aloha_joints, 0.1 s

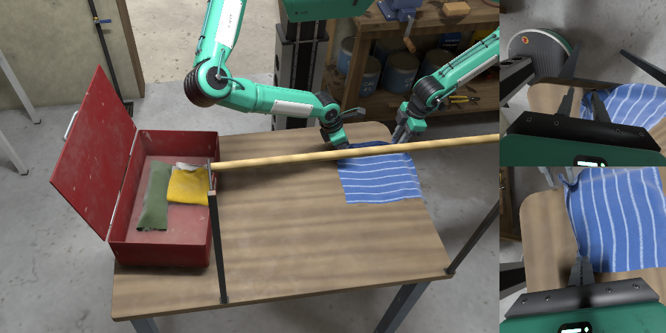R joints 67 23 -118 109 -134 40 16, 375 32 40, 1 44 -90, 100 -2 0, 2. L joints 60 56 -112 119 51 -50 162, 360 225 27, 0 -20 -98, 100 -6 1, 34. Torso joints 810. Base. Camera 1270 -420 1091, -63 10 -77, 16 99 0
[1.048, 0.980, -1.953, 2.071, 0.893, -0.865, 2.825, 0.31, 1.162, 0.400, -2.058, 1.907, -2.335, 0.702, 0.281, 0.02, 0.810, 0.000, 0.000, 0.000]

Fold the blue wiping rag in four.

[1.065, 1.022, -1.963, 2.087, 0.914, -0.823, 2.737, 0.33, 1.162, 0.400, -2.058, 1.907, -2.336, 0.703, 0.281, 0.03, 0.811, 0.000, 0.000, 0.001]
